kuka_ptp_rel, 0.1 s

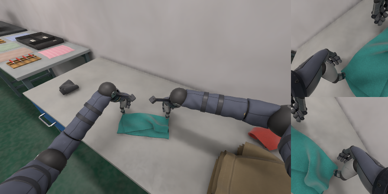R joints 77 35 -92 97 47 -68 69, 591 -113 856, -7 0 -100, 100 4 -7, 36, tips 15 21 124, 21 72 125, 4 72 125, -12 73 122, -28 75 109. L joints 43 18 -35 88 29 -82 16, 622 112 856, -7 1 -100, -95 31 7, 36, tips 15 -21 124, 21 -72 125, 4 -72 125, -12 -73 122, -28 -74 109. Torso joints 669. Base. Head 0 42. Camera 135 -1 1388, 74 0 -67, 0 -100 0

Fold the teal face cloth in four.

R: PTP_REL {A1 -0.03, A2 -0.03, A3 0.00, A4 -0.14, A5 0.04, A6 0.07, A7 -0.09}
L: PTP_REL {A1 0.11, A2 -0.09, A3 -0.03, A4 -0.19, A5 0.00, A6 0.02, A7 -0.03}
L: GRIP(36.3)
